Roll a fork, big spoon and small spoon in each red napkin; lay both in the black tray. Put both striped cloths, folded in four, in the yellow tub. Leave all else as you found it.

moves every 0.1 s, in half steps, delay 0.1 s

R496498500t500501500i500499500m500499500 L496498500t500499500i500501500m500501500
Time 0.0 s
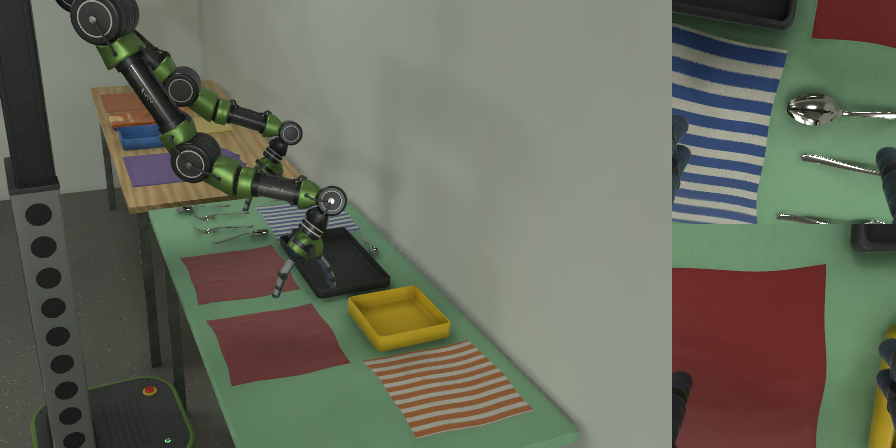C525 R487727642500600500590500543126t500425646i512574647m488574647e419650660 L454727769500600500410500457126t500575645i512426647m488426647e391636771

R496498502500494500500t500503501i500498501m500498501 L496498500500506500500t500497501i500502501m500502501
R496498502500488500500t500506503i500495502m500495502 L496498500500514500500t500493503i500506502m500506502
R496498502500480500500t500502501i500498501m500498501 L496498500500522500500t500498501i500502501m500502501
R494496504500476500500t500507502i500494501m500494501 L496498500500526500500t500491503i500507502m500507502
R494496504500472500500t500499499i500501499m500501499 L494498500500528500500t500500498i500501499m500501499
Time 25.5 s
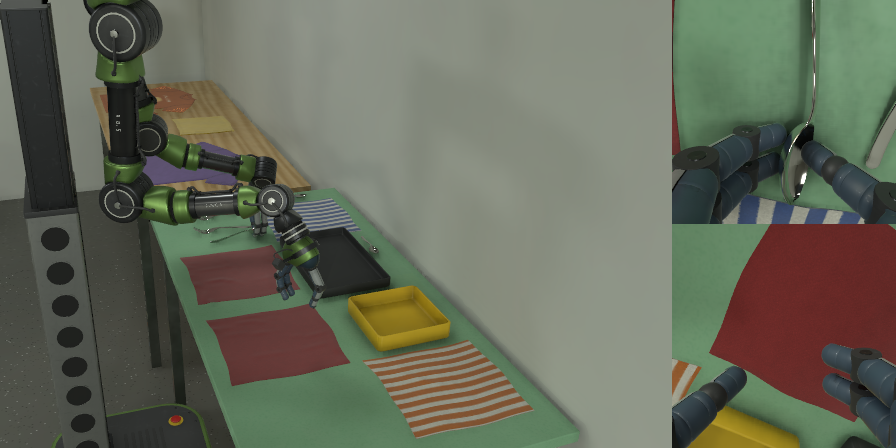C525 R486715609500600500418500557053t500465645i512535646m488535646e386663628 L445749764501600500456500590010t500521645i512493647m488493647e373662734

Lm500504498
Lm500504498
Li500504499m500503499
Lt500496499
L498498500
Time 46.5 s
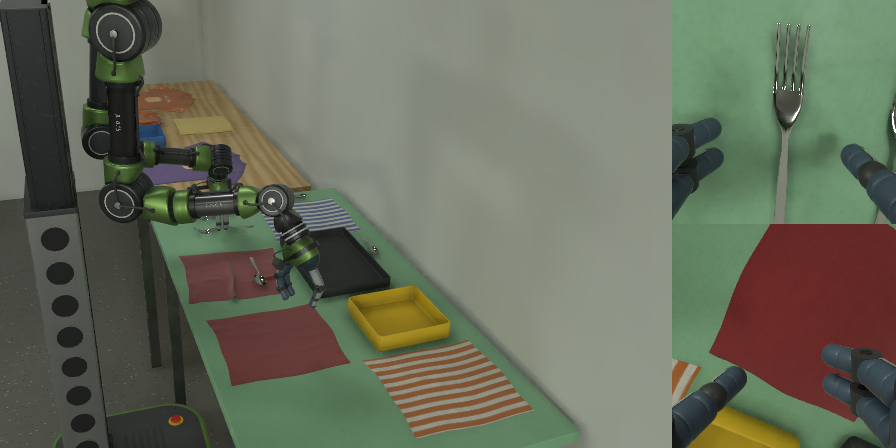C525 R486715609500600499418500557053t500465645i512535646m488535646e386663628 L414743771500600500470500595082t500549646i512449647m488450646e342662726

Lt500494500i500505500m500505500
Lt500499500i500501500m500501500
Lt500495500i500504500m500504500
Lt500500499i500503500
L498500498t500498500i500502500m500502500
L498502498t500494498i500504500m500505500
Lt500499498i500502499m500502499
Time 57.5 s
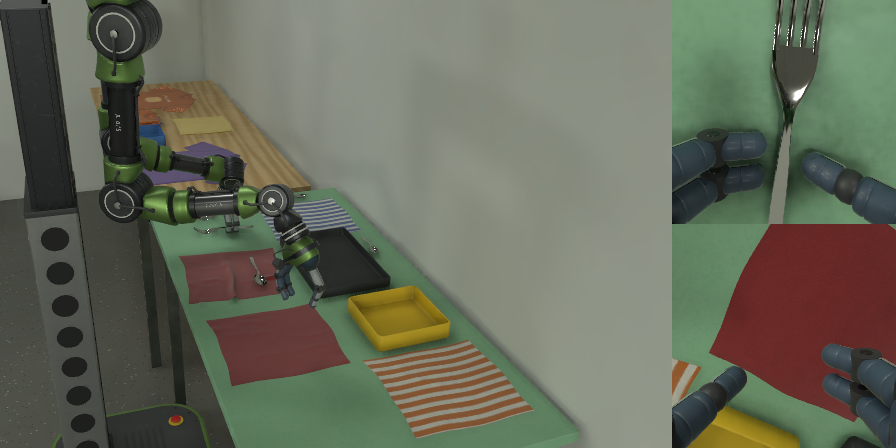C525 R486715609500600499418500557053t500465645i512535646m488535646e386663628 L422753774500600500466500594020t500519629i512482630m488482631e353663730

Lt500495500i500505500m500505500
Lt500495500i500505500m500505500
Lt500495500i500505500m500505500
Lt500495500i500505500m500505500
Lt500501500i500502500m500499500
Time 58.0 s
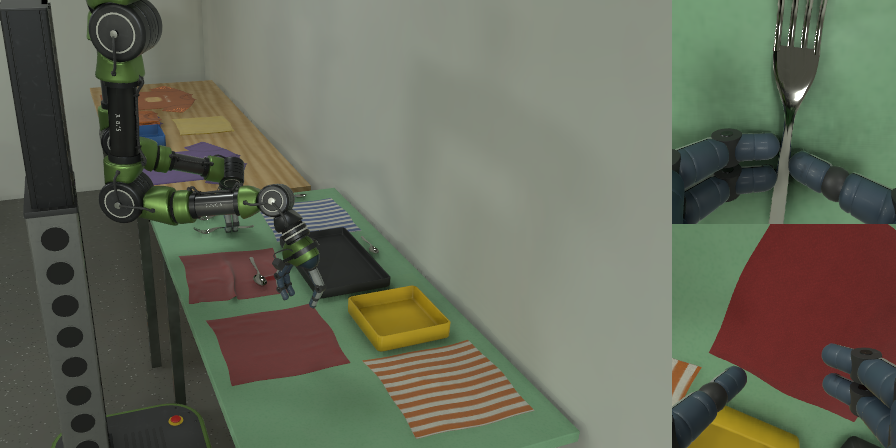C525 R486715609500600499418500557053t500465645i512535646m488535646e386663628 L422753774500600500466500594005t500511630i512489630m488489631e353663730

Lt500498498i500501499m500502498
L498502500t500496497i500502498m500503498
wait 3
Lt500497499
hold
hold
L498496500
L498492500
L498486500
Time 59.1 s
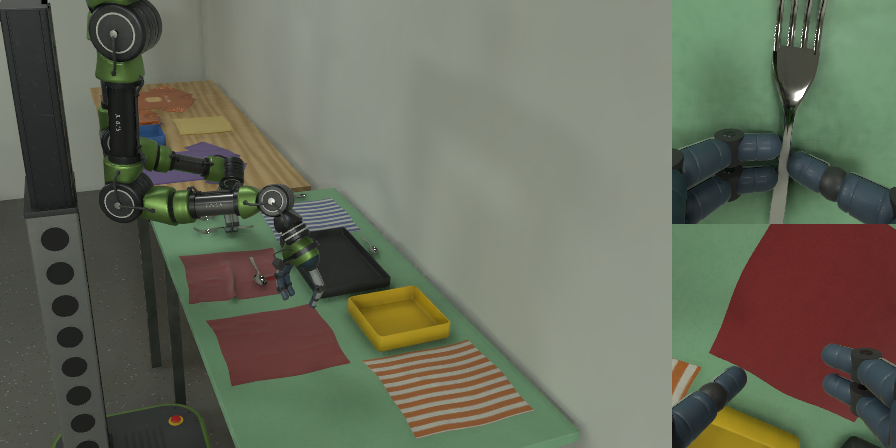C525 R486715609500600499418500557053t500465645i512535646m488535646e386663628 L422753774500600500466500594004t500511629i512490630m488489630e353663730

L498482500
L498478500
L498476498t500498499m500502499
L498476498t500498499i500501500
L498476498t500497501i500503501m500504501
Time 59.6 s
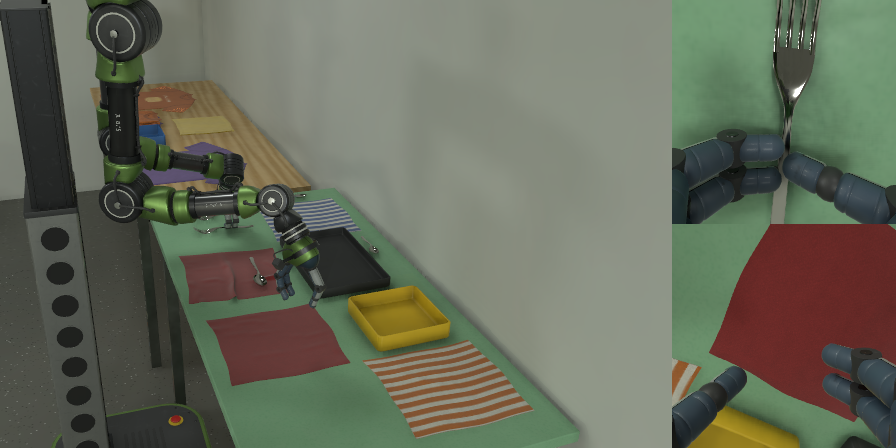C525 R486715609500600499418500557053t500465645i512535646m488535646e386663628 L422750774500600500466500594000t500508628i512491629m488492630e352663730

L498482500i500503501
Li500504501
Lt500499500i500501500m500501500
Lt500497498i500502498m500502498
Li500502498
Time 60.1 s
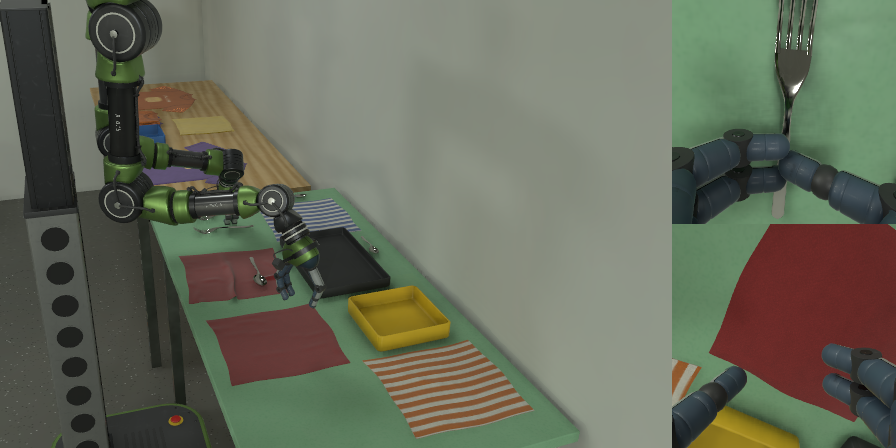C525 R486715609500600499418500557053t500465645i512535646m488535646e386663628 L422747774500600500466500594000t500504628i512495630m488495630e351663729

Lt500497498i500502499
Lt500499500i500501500m500501500
Lt500502500i500498500m500498500
Lt500509501i500492501m500492501
Lt500513501i500488501m500488501
Lt500512501m500489501
Lm500493500
Li500497500
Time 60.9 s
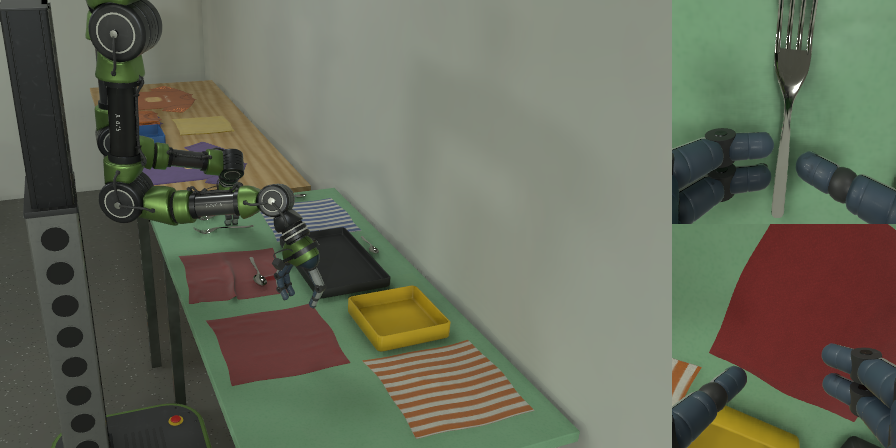C525 R486715609500600499418500557053t500465645i512535646m488535646e386663628 L422747774500600500466500594016t500517630i512484631m488484631e351663729

hold
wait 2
L498504498
L496508498
L494514497
L492518497
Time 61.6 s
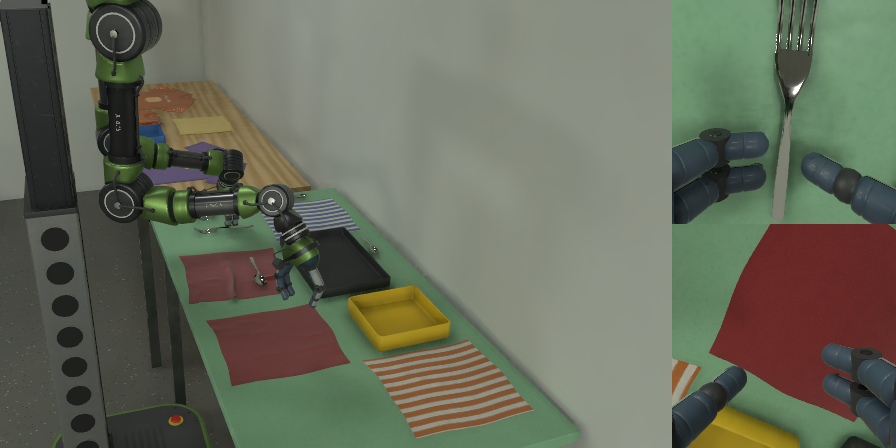C525 R486715609500600499418500557053t500465645i512535646m488535646e386663628 L422748774500600500466500594020t500519630i512482631m488482631e351663729

L492522497
L494522497
L494518497
L494516497
hold
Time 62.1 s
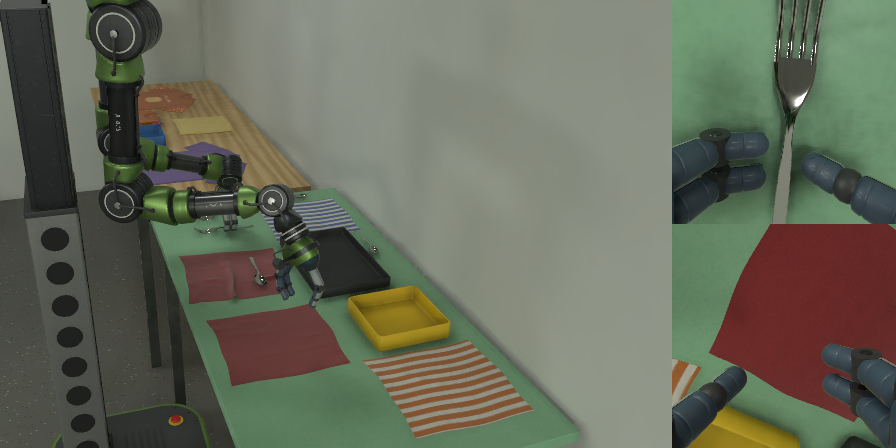C525 R486715609500600499418500557053t500465645i512535646m488535646e386663628 L420752773500600500466500594020t500519630i512482631m488482631e351663729

hold
hold
L498500500
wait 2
Lt500495500i500505500m500505500
hold
Lt500495500i500505500m500505500
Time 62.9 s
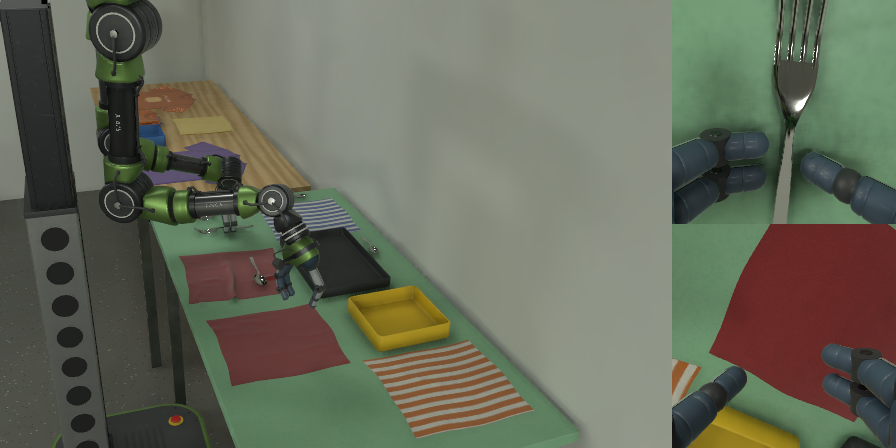C525 R486715609500600499418500557053t500465645i512535646m488535646e386663628 L420753773500600500466500594018t500518630i512483631m488483631e351663729

Lt500495500i500505500m500505500
Lt500495500i500505500m500505500
Lt500495500i500505500m500505500
Lt500499500i500506500m500501500
Lt500498498i500502498m500501498
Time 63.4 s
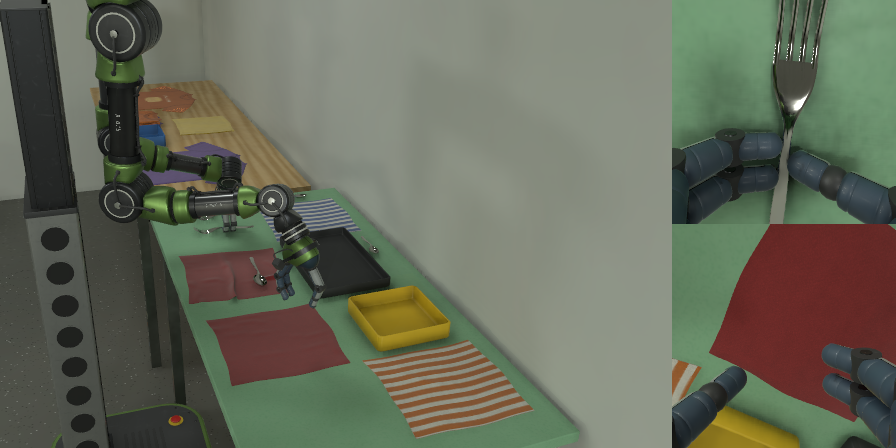C525 R486715609500600500418500557053t500465645i512535646m488535646e386663628 L420753773500600500466500594004t500511630i512491632m488490631e351663729

Lt500496496i500502497m500503497
Lt500494496i500503497m500504498
hold
Lt500498499i500502499m500502500
Lt500499500
Lm500502499
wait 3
L498500500
hold
L498498500
hold
hold
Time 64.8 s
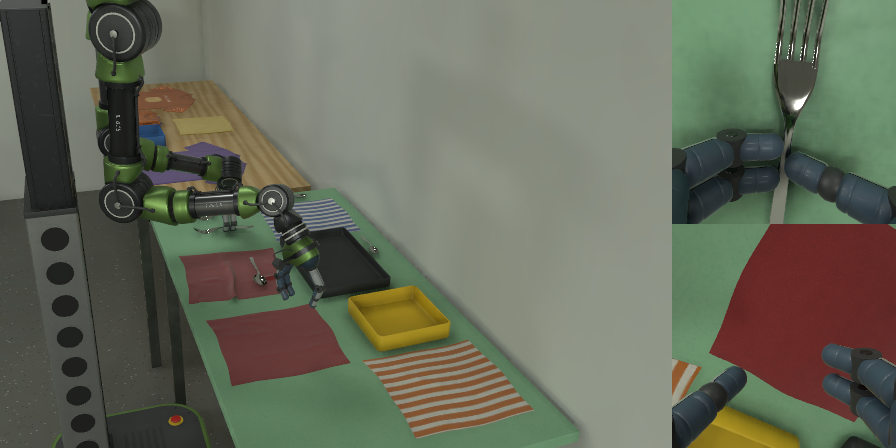C525 R486715609500600500418500557053t500465645i512535646m488535646e386663628 L420752773500600500466500594001t500509628i512491630m488491630e351663729

L498496500i500503498m500503498
Lt500498499
Lt500497499i500503498m500504498
L498496498i500503499
hold
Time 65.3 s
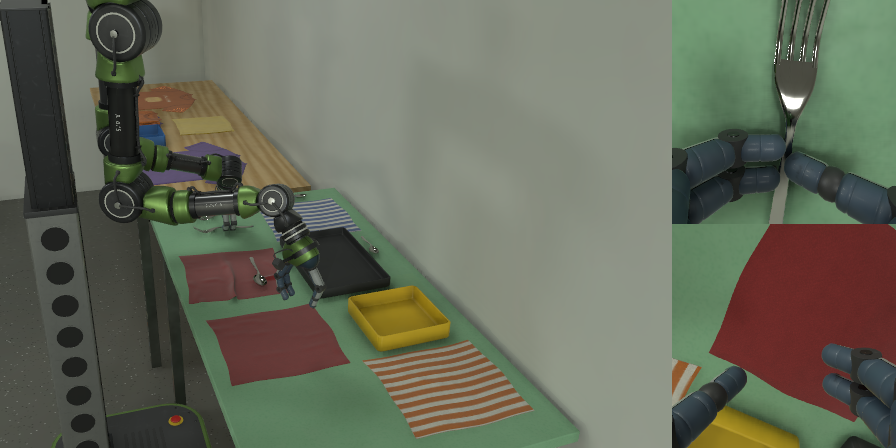C525 R486715609500600499418500557053t500465645i512535646m488535646e386663628 L420752773500600500466500594000t500509628i512492629m488491630e351663729

hold
Lt500497499i500503499m500503499
Lt500497499i500504498
hold
Lt500497499
Li500505498
hold
L498498500m500501500
Lt500496498
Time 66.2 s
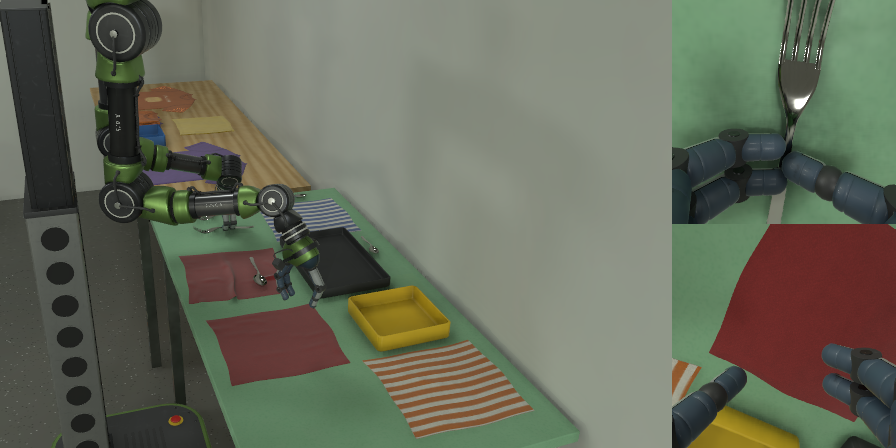C525 R486715609500600500418500557053t500465645i512535646m488535646e386663628 L420752773500600500466500594000t500508629i512492630m488495628e351663729

L498498500
L498496500
hold
L498496500
L498496500
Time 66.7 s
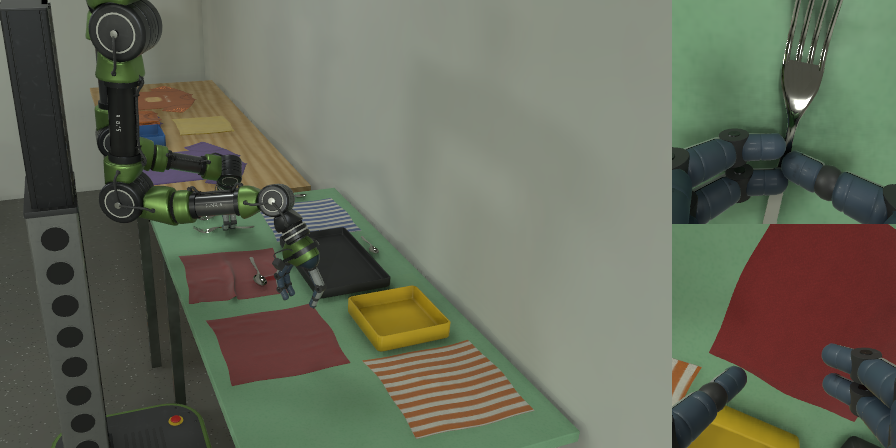C525 R486715609500600499418500557053t500465645i512535646m488535646e386663628 L420751773500600500466500594000t500507629i512492631m488496629e351663729

hold
Lt500495497m500501500
hold
hold
L498496498
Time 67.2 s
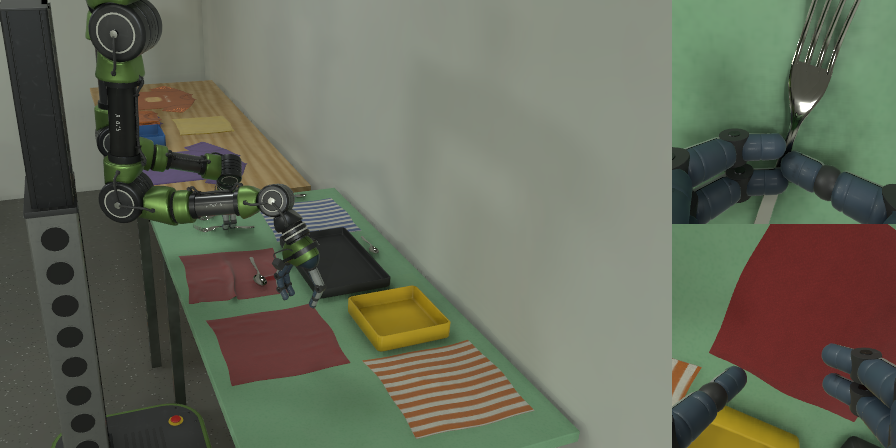C525 R486715609500600499418500557053t500465645i512535646m488535646e386663628 L420751773500600500466500594000t500507629i512492631m488496629e351663729

L498492498
L498490500
L498488500
L498488500
L498486500
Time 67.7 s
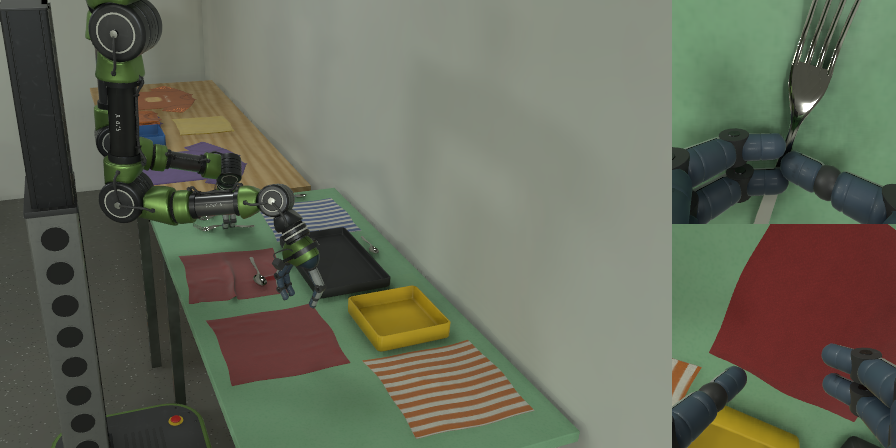C525 R486715609500600499418500557053t500465645i512535646m488535646e386663628 L420750773500600500466500594000t500507629i512492631m488496629e350663729

L500484500
L500484500
L498484500
L498486500
L498488498
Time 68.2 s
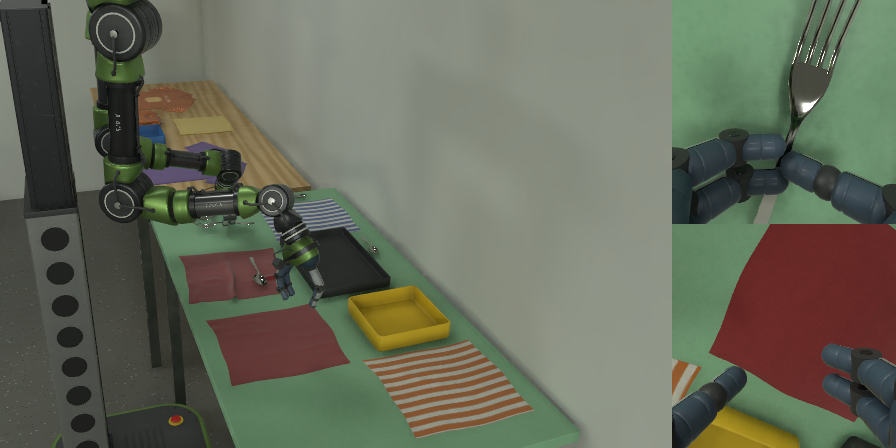C525 R486715609500600499418500557053t500465645i512535646m488535646e386663628 L420747773500600500466500594000t500507629i512492631m488496629e349663729

L498490498
hold
hold
L498498500
hold
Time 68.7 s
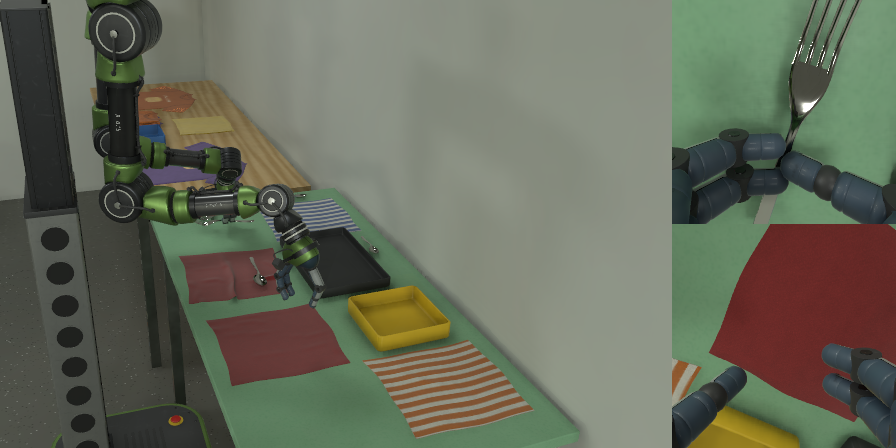C525 R486715609500600499418500557053t500465645i512535646m488535646e386663628 L420745773500600500466500594000t500507629i512492631m488496629e349663729

hold
L503490490500508500500
L510482481500514500500
L515476471498520500500
L517474466498522500500
L519478462498524500500
L518482458500526500500
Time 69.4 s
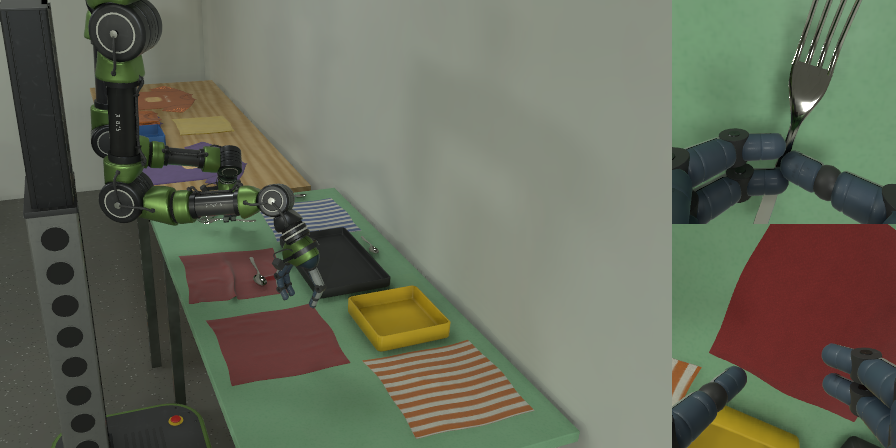C525 R486715609500600499418500557053t500465645i512535646m488535646e386663628 L422742770500600500474500597000t500507629i512492631m488496629e347663728

L520488454500528498500
L521492448500530498500
L523494444500534498500
L525494438500536500500
L526494431500540500500
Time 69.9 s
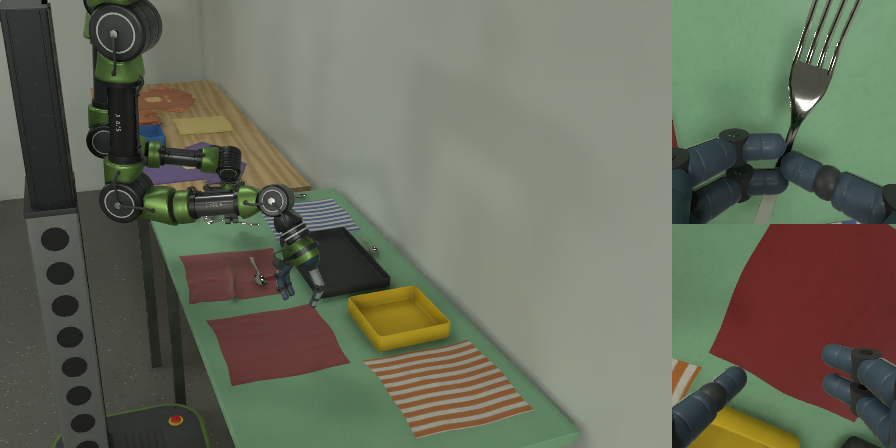C525 R486715609500600499418500557053t500465645i512535646m488535646e386663628 L427740760500600500494500600000t500507629i512492631m488496629e345663729

L528494427498542500500
L529496423498544500500
L529496419498546500500
L529496417500548498500
L529498415500548498500
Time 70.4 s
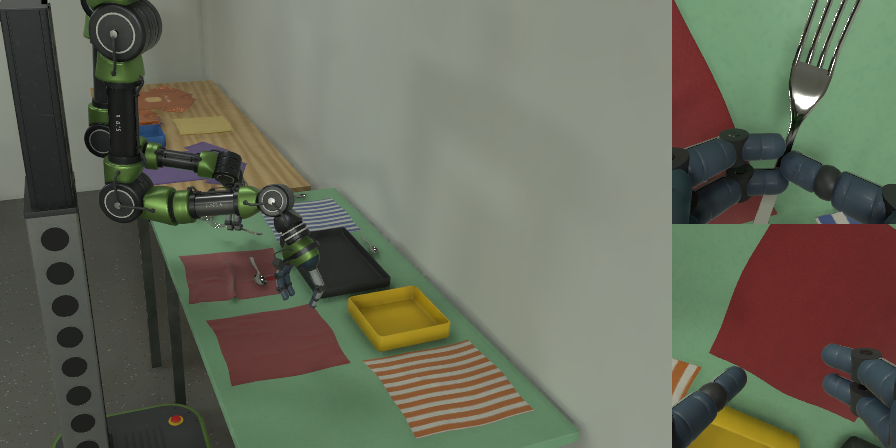C525 R486715609500600499418500557053t500465645i512535646m488535646e386663628 L432739746500600500522500598000t500507629i512492631m488496629e345663732

L527498417498546498500
L527498417498546500500
L525500419498544500500
L525504421498542500500
L524508426498540500500
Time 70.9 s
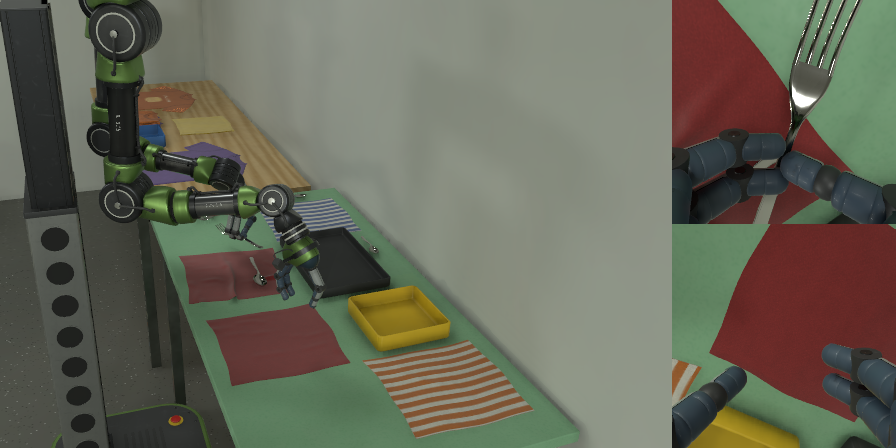C525 R486715609500600499418500557053t500465645i512535646m488535646e386663628 L438739730500600500552500586000t500507629i512492631m488496629e347663733

L520510430498538500500
L518512434500534498500
L516512436500532498500
L515514440500530498500
L511514447498528500500
